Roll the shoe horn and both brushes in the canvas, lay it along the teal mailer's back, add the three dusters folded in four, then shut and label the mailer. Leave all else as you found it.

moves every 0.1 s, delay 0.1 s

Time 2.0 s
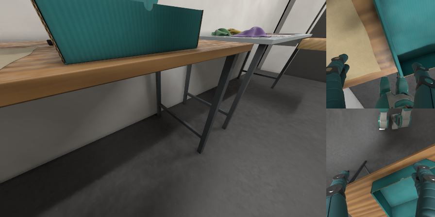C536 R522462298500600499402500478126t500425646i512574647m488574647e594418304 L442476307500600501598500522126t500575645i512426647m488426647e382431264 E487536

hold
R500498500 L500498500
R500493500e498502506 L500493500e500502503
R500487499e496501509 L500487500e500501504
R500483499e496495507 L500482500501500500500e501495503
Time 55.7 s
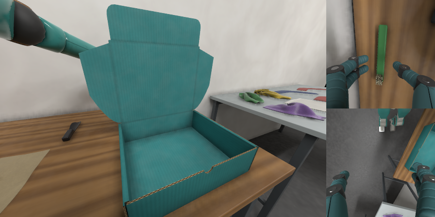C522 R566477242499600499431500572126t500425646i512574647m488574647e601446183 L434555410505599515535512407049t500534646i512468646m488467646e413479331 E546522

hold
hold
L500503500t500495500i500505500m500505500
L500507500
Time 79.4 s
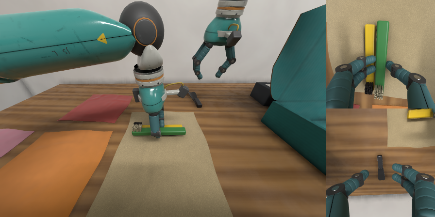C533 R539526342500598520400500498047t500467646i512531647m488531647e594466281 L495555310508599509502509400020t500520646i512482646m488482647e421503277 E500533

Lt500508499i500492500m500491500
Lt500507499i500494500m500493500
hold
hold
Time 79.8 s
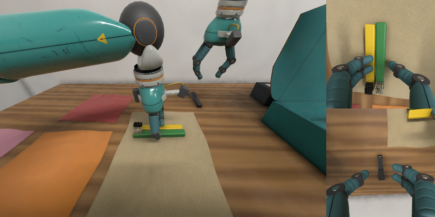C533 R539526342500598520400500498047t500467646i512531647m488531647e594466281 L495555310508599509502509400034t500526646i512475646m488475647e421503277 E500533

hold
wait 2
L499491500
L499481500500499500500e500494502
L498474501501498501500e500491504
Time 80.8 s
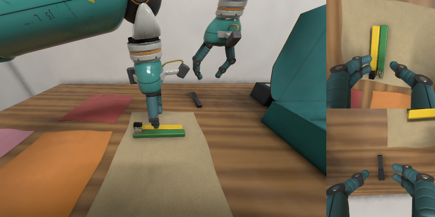C533 R539526342500598520400500498047t500467646i512531647m488531647e594466281 L493542310507599509513508401036t500527645i512474646m488474647e420498279 E500533

L489487502500481500500e492487503
L487488502500482500500e488482503
L485489503499481500500e486480503
L483491504498481500500e487486500
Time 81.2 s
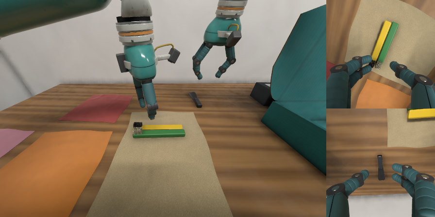C533 R539526342500598520400500498047t500467646i512531647m488531647e594466281 L488536311504599511541508409036t500527645i512474646m488474647e416492280 E500533

L481492504499482500500
L479493505499482500500e485493496
L477495505499481499500e481487497
L475495506500481499500e480488496
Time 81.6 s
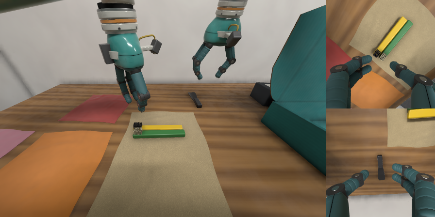C533 R539526342500598520400500498047t500467646i512531647m488531647e594466281 L480533312502600510562506422036t500527645i512474646m488474647e411489279 E500533

L473496506499482500500
L475497506499484500500
L477498505499486500500
L482500504499489500500
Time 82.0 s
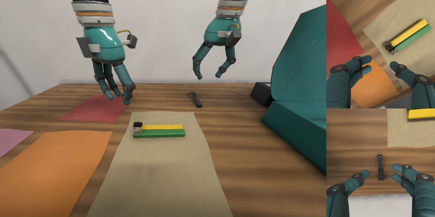C533 R539526342500598520400500498047t500467646i512531647m488531647e594466281 L468531315500600509583505444036t500527645i512474646m488474647e401485276 E500533

L487500503500493500500
L494500501500496500500
hold
L500500500
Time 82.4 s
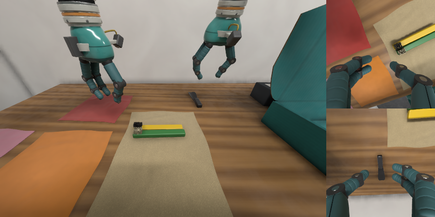C533 R539526342500598520400500498047t500467646i512531647m488531647e594466281 L463531316500600508588504453036t500527645i512474646m488474647e399485274 E500533

hold
R500501501t500503500i500497500m500497500
R500506507t500506499i500495499m500495499
R500513515499499500500t500503500i500497500m500497500
R500522522497499500500t500507499i500494499m500494499
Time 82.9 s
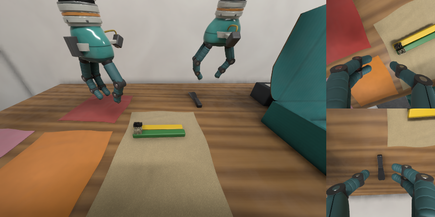C533 R539528345500598520400500498041t500471645i512529646m488529646e591468282 L463531316500600508588504453036t500527645i512474646m488474647e399485275 E500533

R500529526496499500500t500499500i500501500m500501500
R500534524497499500500i500501500m500501500
R500535521497500500500
R500535516498500499500 L500500500
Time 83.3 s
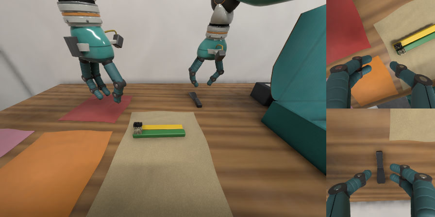C533 R539539354499599515400500497039t500472645i512527646m488527646e582474285 L463531316499600508588504452036t500527645i512474646m488474647e399485275 E500533

R500536511499499499500
R500531507
R500522505
R501512502
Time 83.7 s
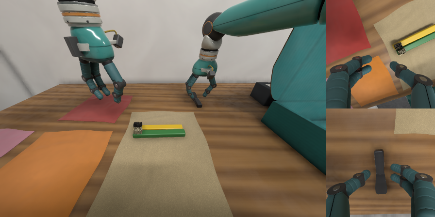C533 R539555359500599512400501496041t500470645i512528646m488528646e569483286 L463531316499600508588504452036t500527645i512474646m488474647e399485275 E500533

hold
hold
hold
hold
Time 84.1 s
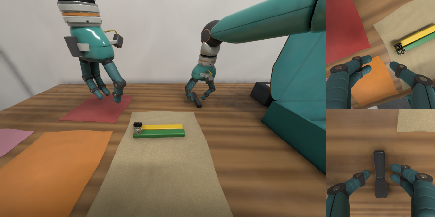C533 R539557360500599513400501496041t500470645i512528646m488528646e569484286 L463531316500600508588504452036t500527645i512474646m488474647e399485275 E500533

R500502500500501501500
R500504500499501501500
R500504500
hold
R500502500
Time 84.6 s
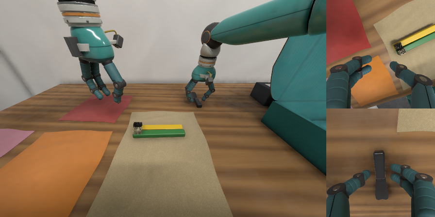C533 R539558360499599512400500497041t500470645i512528646m488528646e568484286 L463531316500600508588504452036t500527645i512474646m488474647e399485275 E500533

R500503500
hold
R500502500
R500502500
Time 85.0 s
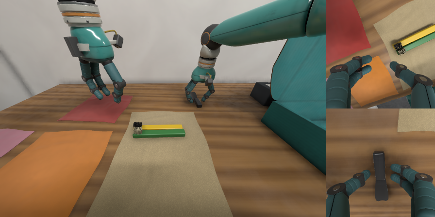C533 R539559360500599512400500497041t500470645i512528646m488528646e568485286 L463531316500600508588504452036t500527645i512474646m488474647e399485275 E500533

R500503500
hold
R500502500
R500502500
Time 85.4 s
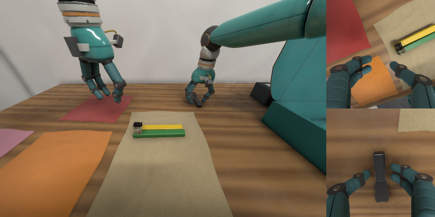C533 R539560360500599512400500497041t500470645i512528646m488528646e567485286 L463531316500600508588504452036t500527645i512474646m488474647e399485275 E500533

R500503500
R500503500
R500500500
hold
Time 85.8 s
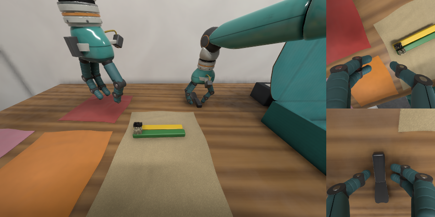C533 R539561360499599512400500497041t500470645i512528646m488528646e567486286 L463531316500600508588504452036t500527645i512474646m488474647e399485275 E500533

hold
hold
Ri500501501
hold
hold
R500500500
hold
R500500500i500501500
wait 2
Rt500504500i500495500m500495500
hold
Rt500504500i500494500
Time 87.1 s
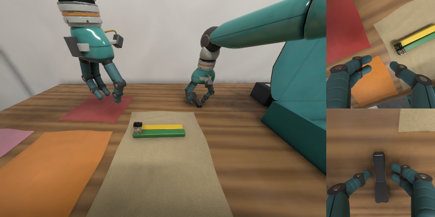C533 R539561360499599512400500497036t500473645i512526647m488525646e567486286 L463531316500600508588504452036t500527645i512474646m488474647e399485275 E500533

Rt500504500i500494500m500495500
Rt500504500i500494499m500496500
Rt500504500i500494499m500496500
Rt500504500i500495500m500495500
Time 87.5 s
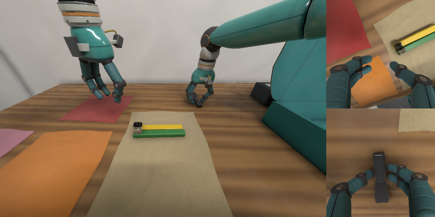C533 R539561360500599512400500497027t500477645i512520646m488521646e567486286 L463531316500600508588504452036t500527645i512474646m488474647e399485275 E500533

Rt500504500i500496500
Rt500504500i500496500m500496500
Rt500499500i500498500m500495500
Ri500501500m500498500
Rt500505499i500497499m500497499
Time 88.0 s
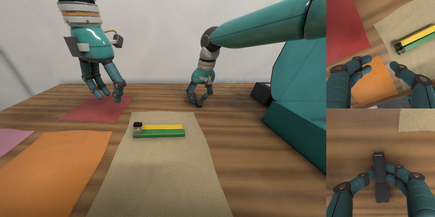C533 R539561360499599512400500497020t500479645i512516647m488516647e567485286 L463531316500600508588504452036t500527645i512474646m488474647e399485275 E500533

R500500500t500511497i500493498m500495498
Rt500515495i500490497m500492497
hold
Ri500489496m500490496
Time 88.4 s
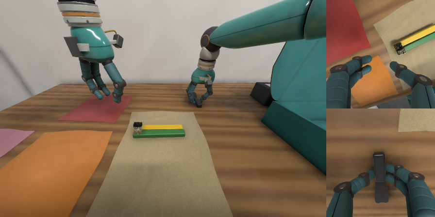C533 R539561360500599512400500497017t500482645i512516647m488516647e567486286 L463531316500600508588504452036t500527645i512474646m488474647e399485275 E500533

hold
hold
R500490499500498500500m500491497
R499480498500496500500
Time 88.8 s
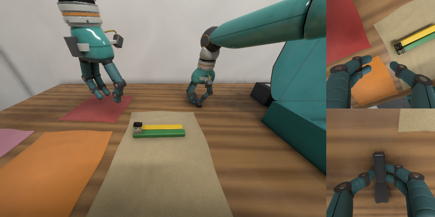C533 R539560359500599512400500496017t500482645i512516646m488516646e568485286 L463531316500600508588504452036t500527645i512474646m488474647e399485275 E500533

R499475497500493500500
R498477494500490500500
R495482491500486500500
R492487488500483500500
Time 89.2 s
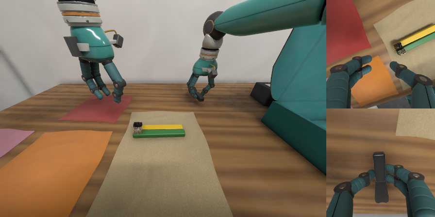C533 R538550357498599512401500483017t500482645i512516646m488516646e575480286 L463531316500600508588504452036t500527645i512474646m488474647e399485275 E500533

R490491485500482500500
R488492483500481500500
R486493481500481500500
R485494480500482500500
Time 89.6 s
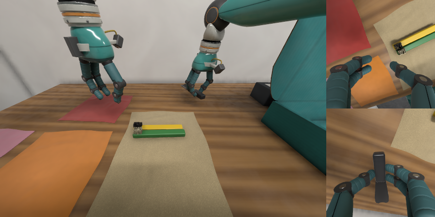C533 R534546352495599511408500460017t500482645i512516646m488516646e579479285 L463531316500600508588504452036t500527645i512474646m488474647e399485275 E500533

R484496479500482500500e507495499
R483497478499481500500
R483497478499481500500
R485498478500482500500
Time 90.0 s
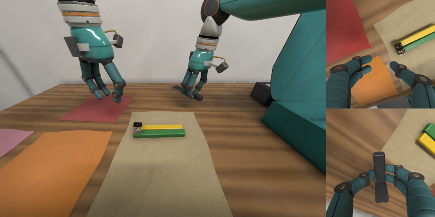C533 R527544342492599509423500436017t500482645i512516646m488516646e583478284 L463531316500600508588504452036t500527645i512474646m488474647e399485274 E500533

R486498478500482500500
R487499479500481500500
R489502480500482500500
R490504480499482500500
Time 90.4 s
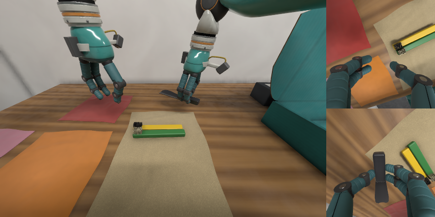C533 R520543331490599507448500415017t500482645i512516646m488516646e585478283 L463531316500600508588504452036t500527645i512474646m488474647e399485275 E500533

R490506479499481500500
R490508479500481500500
R491510479500482500500
R492511480500482500500
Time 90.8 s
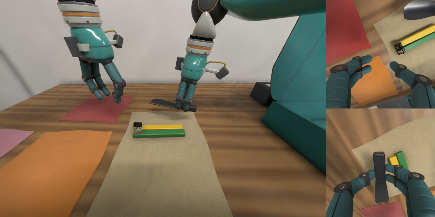C533 R515546322488599503474500403017t500482645i512516646m488516646e586480283 L463531316500600508588504452036t500527645i512474646m488474647e399485274 E500533

R493511482500484500500
R494510483500486500500
R495508487500489500500
R497506492500493500500
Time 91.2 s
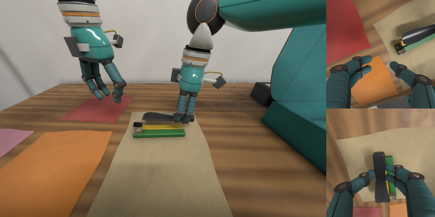C533 R512551314488599500497500400017t500482645i512516646m488516646e586483282 L463531316500600508588504452036t500527645i512474646m488474647e399485275 E500533

R498503496500496500500
hold
R500500500
hold
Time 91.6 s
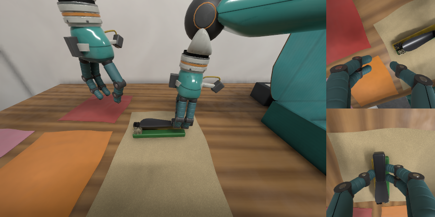C533 R512552312488599500502500400017t500482645i512516646m488516646e585483282 L463531316500600508588504452036t500527645i512474646m488474647e399485274 E500533

hold
R502502500
R505504500
R506505500
R505505500e503498499
hold
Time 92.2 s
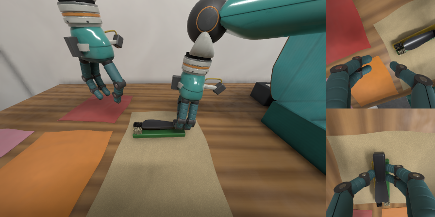C533 R513554312488599500502500400017t500482645i512516646m488516646e587484282 L463531316500600508588504452036t500527645i512474646m488474647e399485274 E500533

hold
hold
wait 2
R500501500
R500502500
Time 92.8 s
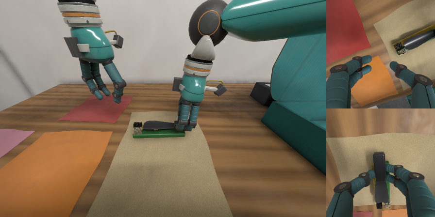C533 R514554312488599500502500400017t500482645i512516646m488516646e587483282 L463531316500600508588504452036t500527645i512474646m488474647e399485274 E500533

R500503500
R500503500
R500503500
R500502500
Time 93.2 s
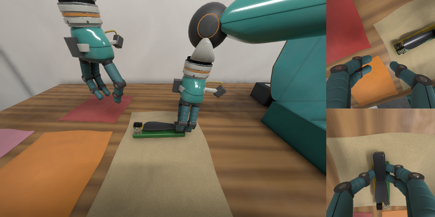C533 R514556312488599500502500400017t500482645i512516646m488516646e587484281 L463531316500600508588504452036t500527645i512474646m488474647e399485274 E500533

R500502500
R500502499
R500502499
R500502500
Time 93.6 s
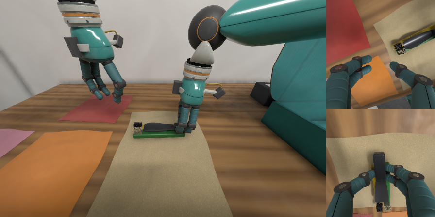C533 R514557312488599500502500400017t500482645i512516646m488516646e587484281 L463531316500600508588504452036t500527645i512474646m488474647e399485274 E500533

R500500500
hold
hold
hold
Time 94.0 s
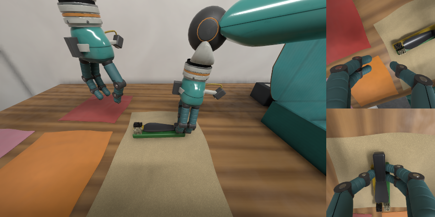C533 R514557312488599500502500400017t500482645i512516646m488516646e587484281 L463531316500600508588504452036t500527645i512474646m488474647e399485274 E500533

hold
hold
hold
R500499500
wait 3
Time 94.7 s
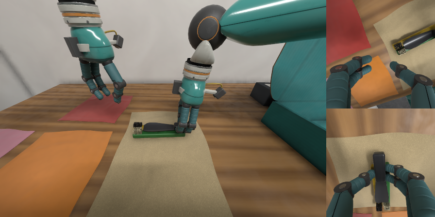C533 R514556312488599500502500400017t500482645i512516646m488516646e587484281 L463531316500600508588504452036t500527645i512474646m488474647e399485274 E500533

Rt500506498i500494498m500495498
Rt500501500i500499500m500499500
Rt500498500i500502500m500502500
Rt500498500i500503500m500503500
Rt500497500i500504500m500504500
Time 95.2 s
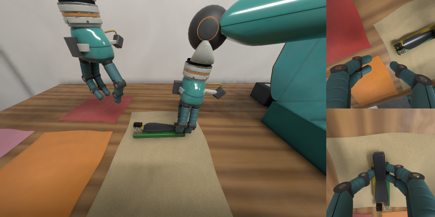C533 R514556312488599500502500400020t500480646i512517647m488517647e587484281 L463531316500600508588504452036t500527645i512474646m488474647e399485274 E500533

Rt500492500i500509500m500509500
Ri500509500m500509500
hold
Ri500504500
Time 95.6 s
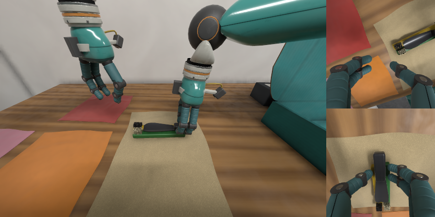C533 R514556312488599500502500400035t500473645i512525647m488525647e587484281 L463531316500600508588504452036t500527645i512474646m488474647e399485274 E500533

hold
hold
hold
R501486500
R502471503
